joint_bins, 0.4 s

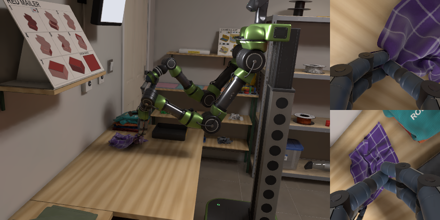R joints -28 34 102 9 -80 150, 659 72 278, 40 1 -92, -55 -80 -24, 0, tips 0 -5 144, 12 3 146, -12 3 147. L joints 13 23 95 39 -96 119, 627 276 108, 9 0 -100, 52 -85 5, 0, tips 0 7 146, 12 -5 147, -12 -5 147. Torso joints 572. Base. Camera 238 1805 678, 16 -95 -27, -98 -18 4

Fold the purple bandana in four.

128 128 128 128 128 128 0 128 128 128 128 128 128 128 128 128 135 123 155 133 113 134 0 128 128 128 128 128 128 128 128 128 128 128 128 128
